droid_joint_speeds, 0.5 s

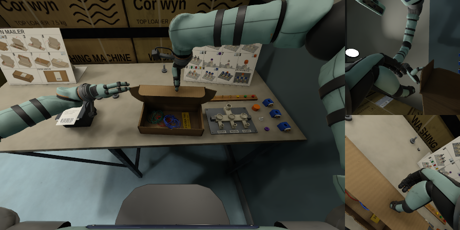R joints 111 38 -94 87 122 -85 96, 499 -15 1083, -37 0 -93, 93 0 -37, 34, tips 13 16 105, 18 62 105, 4 62 105. L joints 43 73 -51 99 -6 66 5, 463 175 1100, 49 -83 -26, 49 51 -71, 34, tips 12 -16 105, 18 -62 106, 3 -63 105. Torso joints 293. Base. Head 0 49. Camera 109 2 1413, 60 0 -80, 0 -100 0

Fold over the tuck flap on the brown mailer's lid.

[0.04, 0.01, -0.06, 0.12, -0.21, 0.08, 0.22, 0.93, 0.005, 0.032, -0.009, 0.000, -0.028, -0.006, 0.000, -0.015, -0.003, 0.00, 0.00, 0.00, 0.00, 0.00, 0.00, 0.00, 0.58, 0.000, 0.000, 0.000, 0.000, 0.000, 0.000, 0.000, 0.000, 0.000, 0.000, 0.000, 0.000, 0.000, 0.00, 0.00]
